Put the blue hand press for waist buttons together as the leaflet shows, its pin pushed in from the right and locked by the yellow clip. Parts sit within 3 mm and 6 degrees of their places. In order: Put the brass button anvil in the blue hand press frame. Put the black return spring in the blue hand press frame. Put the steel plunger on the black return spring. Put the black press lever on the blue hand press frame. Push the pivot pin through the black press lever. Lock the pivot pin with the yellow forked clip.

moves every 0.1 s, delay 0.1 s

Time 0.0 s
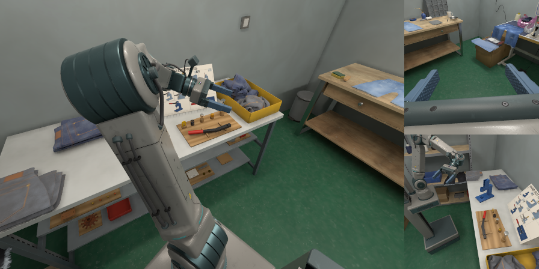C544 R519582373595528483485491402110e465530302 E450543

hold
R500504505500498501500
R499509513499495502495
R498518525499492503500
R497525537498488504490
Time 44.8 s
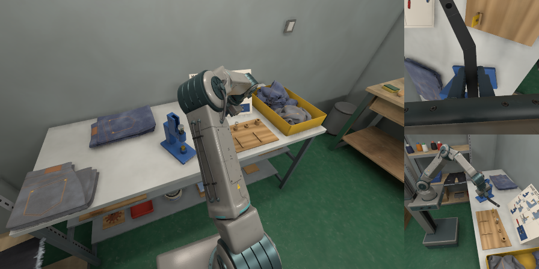C544 R514635420454586523553547430018e496555337 E482543

R480485474502487515500
R483487472502487515500
R485489471502488515500
R486490469503488516500
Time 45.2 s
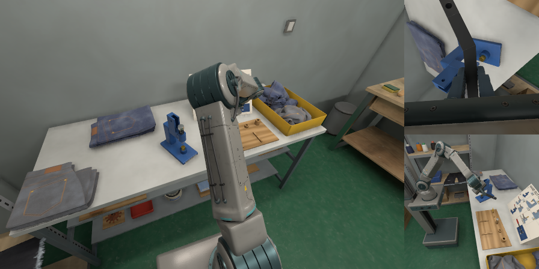C544 R506630409433573516553562442018e502549333 E482543

R488492468502487516500
R489493467502487516500
R489494468502488515500
R488494468502488515500
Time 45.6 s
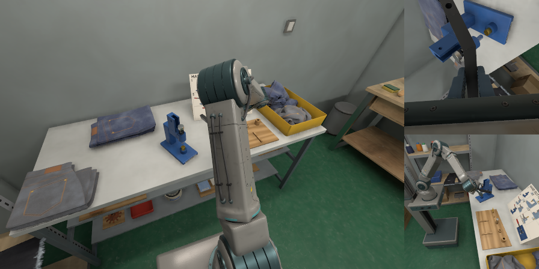C544 R501627396417556505547575454018e507547332 E482543

R487494468502487515500
R486496469502487516500
R484498471502488515500e510503505
R484501477502489513500e513504506
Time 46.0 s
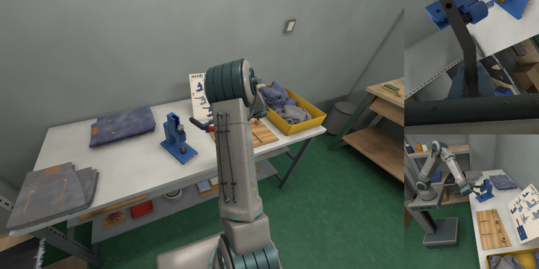C544 R496625385408539493539585463018e510547333 E482543

R485503486502491511500e515506508
R487504495501493509500e513508510
R490504500500495506500e510508510
R495502501500497504500e507506507
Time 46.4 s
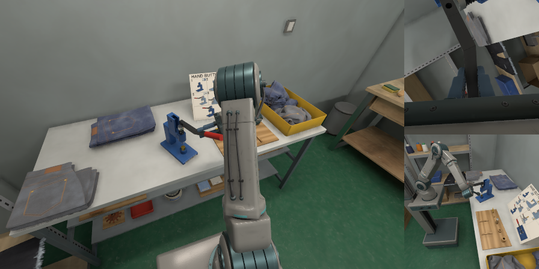C544 R490627381405525481530591470018e516550337 E482543

R498500501e504503503
R500499500
hold
hold
R500499501
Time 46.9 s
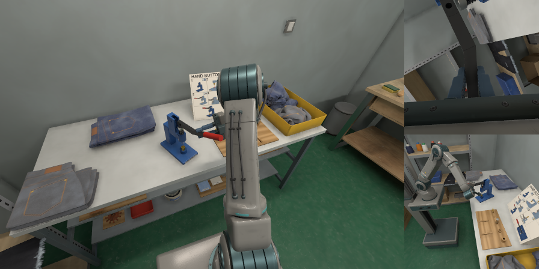C544 R489627381405523481528591470018e517551337 E482543

R498500503500499501500
R496500504e503503503
R496500504500499501500e504502502
R497499503e504501501
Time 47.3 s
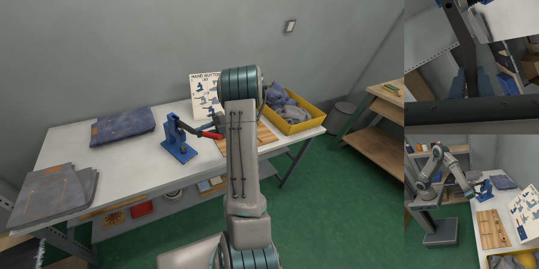C544 R488628382405523480528591471018e517552338 E482543

R496500504e503502501
R496500505e503501501
R496500504e502502502
R496500504e500501502
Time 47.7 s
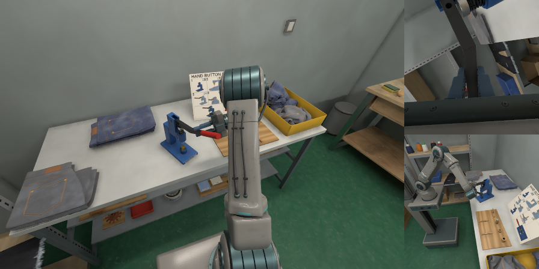C544 R486628384405523479528591471018e518552339 E482543

R496500504
R496499504
R496499504
R496500504
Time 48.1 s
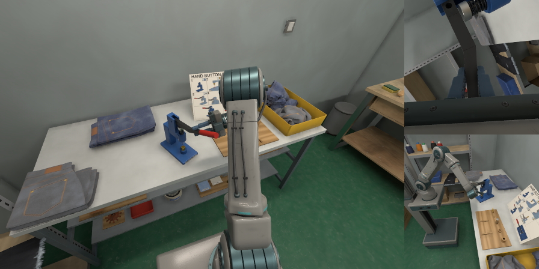C544 R485628386405523479528591471018e518553339 E482543

R496500504
R496499504
R496499504
R496499504
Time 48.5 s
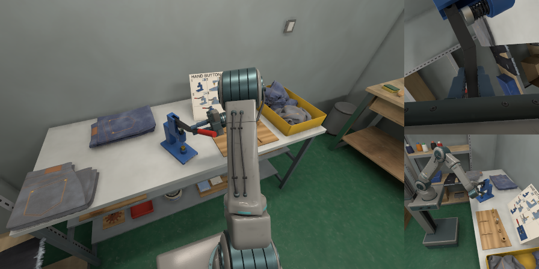C544 R483629388405523479528591471018e517554340 E482543

R496500504
R496499503
R496499503
R496499504
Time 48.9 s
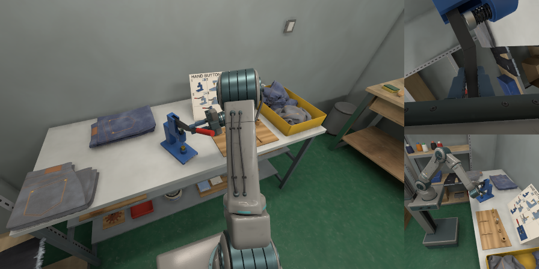C544 R481629389405523479528591471018e517555341 E482543

R496500504
R496499504
R496499504
R497499503
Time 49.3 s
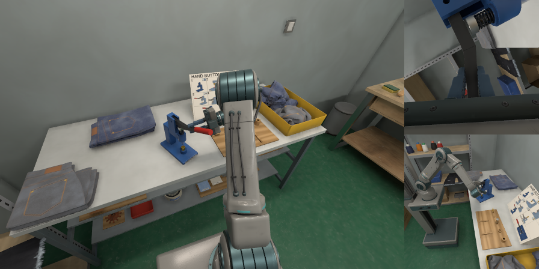C544 R479629391405523479528591471018e516556342 E482543

R500499500
hold
hold
hold
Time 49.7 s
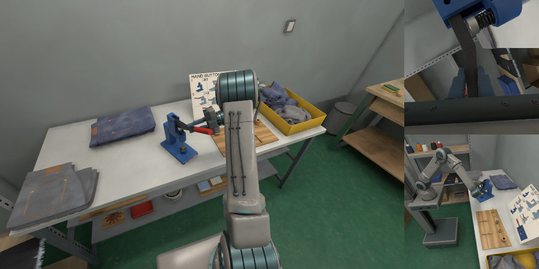C544 R479629391405523479528591471018e516556342 E482543

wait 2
R501501500501500501500
R501502500502500502500
R500503500502500503500
R500502499502500503500
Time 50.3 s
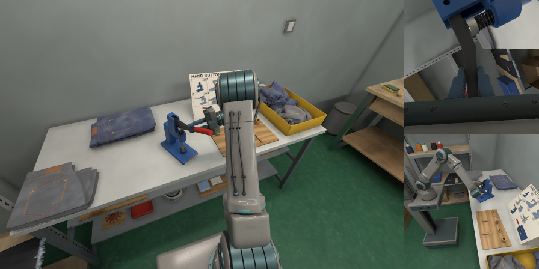C544 R479630391405521479527592473018e517557343 E482543

R500502499502500502500
R500502500502500501513
R500501500501500501500
hold
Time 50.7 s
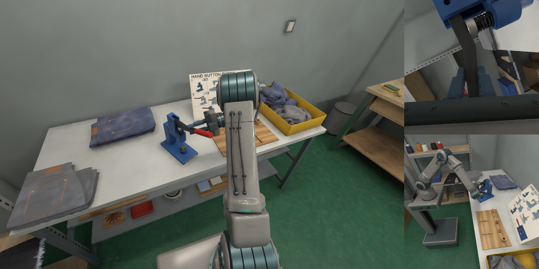C544 R479631391404520480524594475031e517557343 E482543

hold
R502500500
R510498502
R519496504
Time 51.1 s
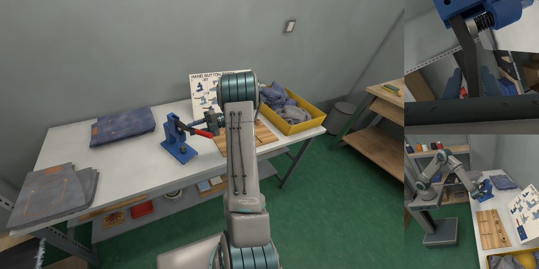C544 R480631391404519480524594475031e518558344 E482543

R527495506501500498500
R531496508504500496500
R532499512508501492500
R532504516512501489500
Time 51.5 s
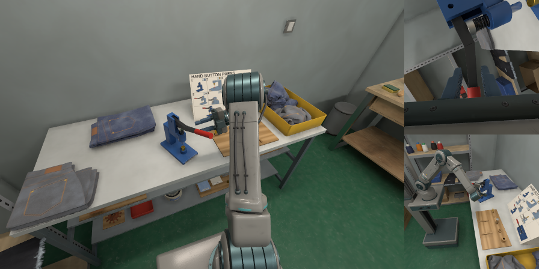C544 R491629394405524481527594479031e522557343 E482543

R531508520514501486500
R530511523514501485503
R528512524514501486500
R527513525514501486500
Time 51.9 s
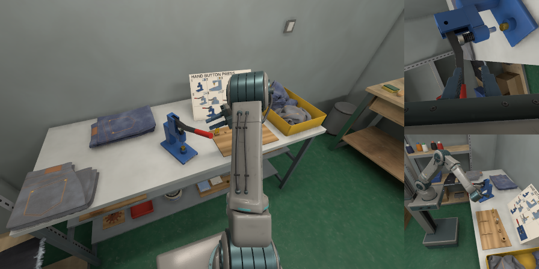C544 R502632401410542488543590494033e524557343 E482543

R527513526514501486500
R527514526514502485500
R527514526514502485500
R527513526514501486500
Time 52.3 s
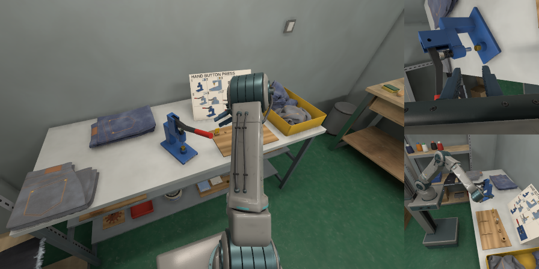C544 R514638412420561500560579510034e524559344 E482543

R527513527515501486503
R527513527515502485500
R527512527514502485500
R527512527514501486500
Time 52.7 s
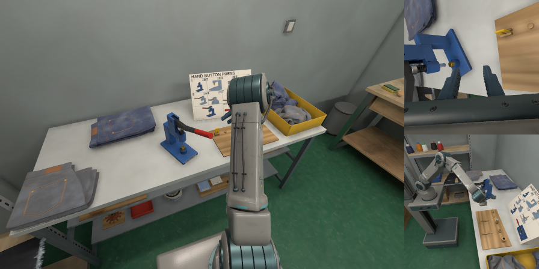C544 R525643423434574515575562523037e524560346 E482543

R528512527514501486500
R527511527515501486500
R526512527515502485500
R526515527514502485500
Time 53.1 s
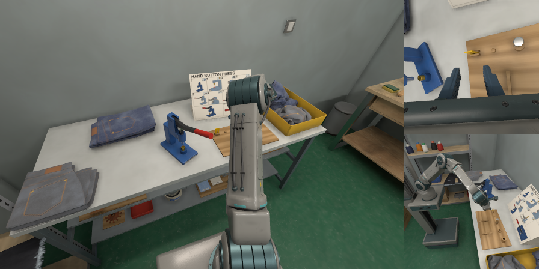C544 R538648436453581534587537534037e525564348 E482543

R523517526514502486500
R519518524513501487500
R513519519511501489500e496509506
R508518515510501490500e495508505
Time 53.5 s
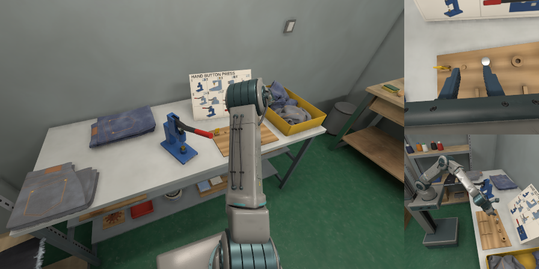C544 R547656446469581550592512537037e524568351 E482543

R504514509507501493500
R502510505505501495500
hold
hold
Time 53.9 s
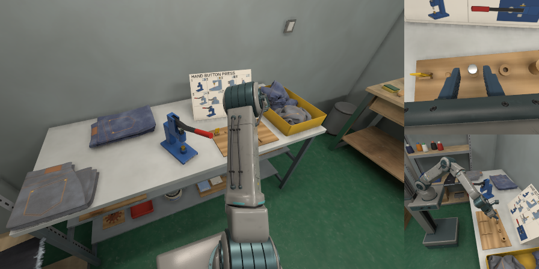C544 R549660450477579557593501536037e523569351 E482543

hold
R500500500
hold
hold
R499500500
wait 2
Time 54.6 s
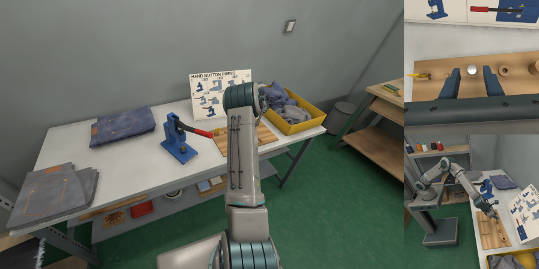C544 R548661450478579558593500536037e523569351 E482543

hold
R499508503
R498515505
R498521507
R498520507501500500497
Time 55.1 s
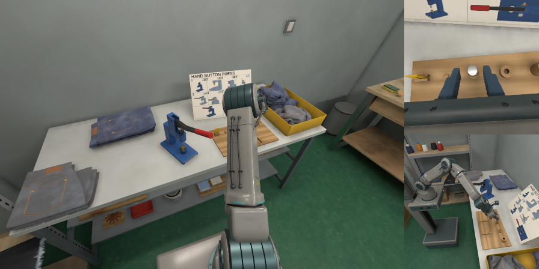C544 R548664451477579557593500536037e523571353 E482543

R498517506
R498513504500500500500
R498506503
R499502501
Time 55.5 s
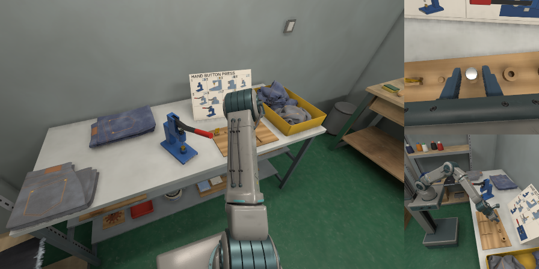C544 R547671453477578558593500536034e524576355 E482543

hold
R500500499500500500475
R500500500
hold
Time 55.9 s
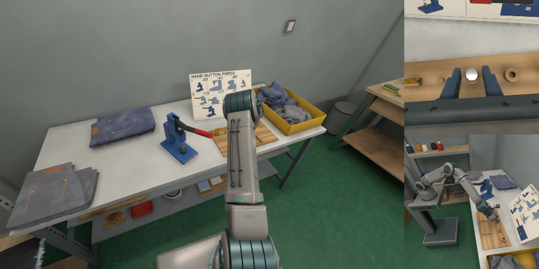C544 R547672454477578558593500536022e524577356 E482543

hold
R500498500
R500490500
R500481500
R499473499498500502500
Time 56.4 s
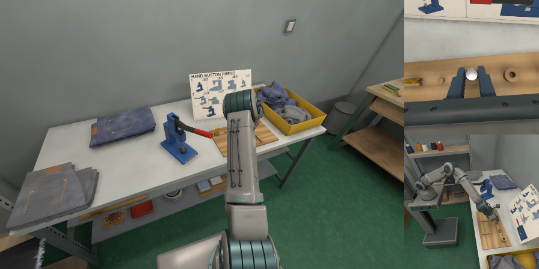C544 R547670453477579558593500536020e524576355 E482543

R497471499496500504500
R490472497492501508500
R481475494488501511500
R474479492486501512500
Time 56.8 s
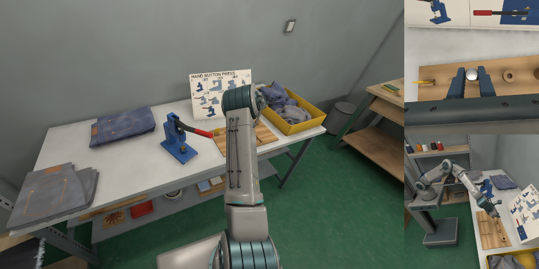C544 R545659453473580553593508535020e523572353 E482543

R470483491485501513500
R467487490485501514500
R466489490485501514500
R465490490486501514500
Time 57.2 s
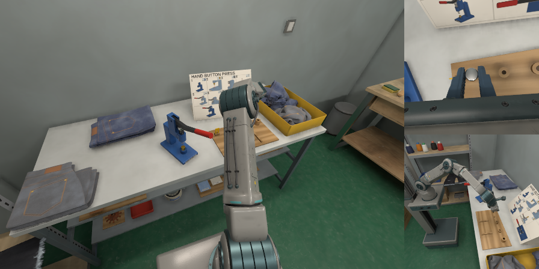C544 R533652449459583537590532530020e521573354 E482543

R466490490486501513500
R466490490486501513500
R465489490485500514500
R465489490485500514500
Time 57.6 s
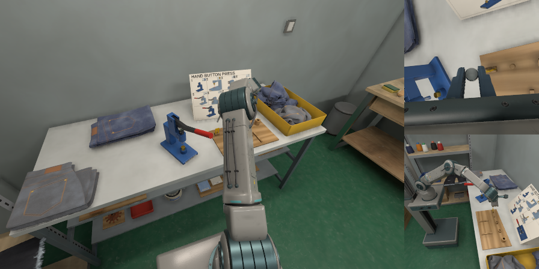C544 R519648445444580520582553520020e520575355 E482543

R467489490485501514500
R466488490486501514500
R466489491486501514500
R466489491485501513500
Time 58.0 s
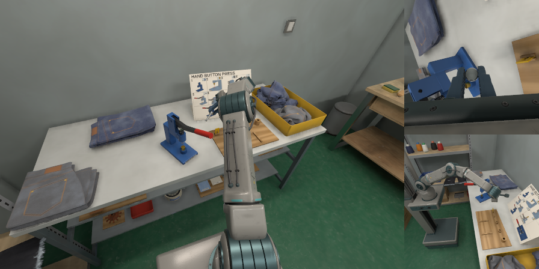C544 R503642440427568503568573504020e521580357 E482543

R466488491485501513500
R466488489486501514500
R467489489486501514500
R469490488486501513500
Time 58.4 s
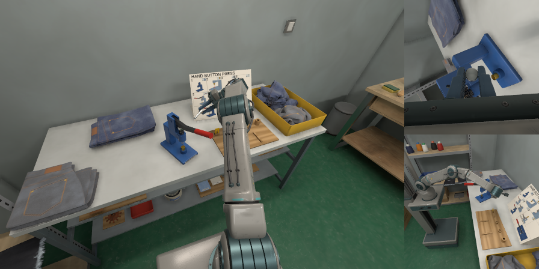C544 R490638437417555493555582488020e520583358 E482543

R471492487486501512500
R475494487488501511500
R480496488491501509500
R487498491494500506500
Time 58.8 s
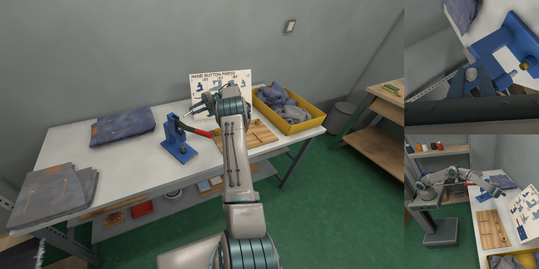C544 R478635431408536485539587470020e518583359 E482543

R491499493496500504500
R496500496497500502500
hold
hold
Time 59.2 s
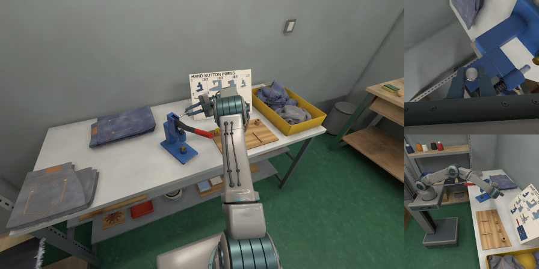C544 R474634429406530483534587465020e517583358 E482543

hold
R499500499
R497500497
R496499496
R496499495
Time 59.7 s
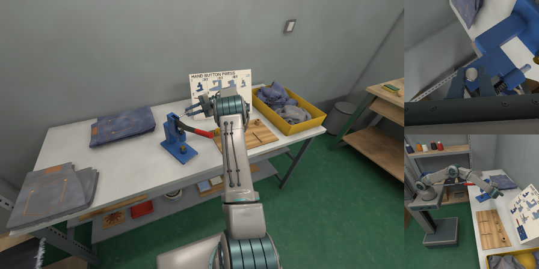C544 R474635428406530483534587465020e517582358 E482543

R497500495500500501500
R497500496
R496500496
R495499496
